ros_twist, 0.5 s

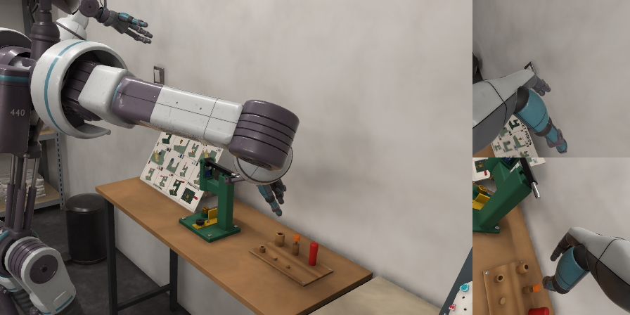R 539 -472 178, 30 -31 -90, 90 40 16, 27, tips 21 26 153, 22 91 155, 9 55 93. L 756 337 645, 48 -84 -27, -71 -55 44, 119, tips 21 14 152, 30 -130 154, 6 -130 154. Base. Camera -735 -1159 837, 78 53 -33, 57 -82 5

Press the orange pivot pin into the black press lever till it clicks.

right_twist: {linear: {x: 0.021, y: -0.086, z: -0.117}, angular: {x: -0.37, y: -0.04, z: 0.19}}
right_gripper: {position: 0.027}
right_thumb: {thumb_x: 0.000, thumb_y: 0.000, thumb_z: 0.000}
right_index: {index_x: 0.000, index_y: 0.000, index_z: 0.000}
right_middle: {middle_x: 0.000, middle_y: 0.000, middle_z: 0.000}
left_twist: {linear: {x: 0.000, y: 0.000, z: 0.000}, angular: {x: 0.00, y: 0.00, z: 0.00}}
left_gripper: {position: 0.119}
left_thumb: {thumb_x: 0.000, thumb_y: 0.000, thumb_z: 0.000}
left_index: {index_x: 0.000, index_y: 0.000, index_z: 0.000}
left_middle: {middle_x: 0.000, middle_y: 0.000, middle_z: 0.000}
cmd_vel: {linear: {x: 0.000, y: 0.000}, angular: {z: 0.000}}
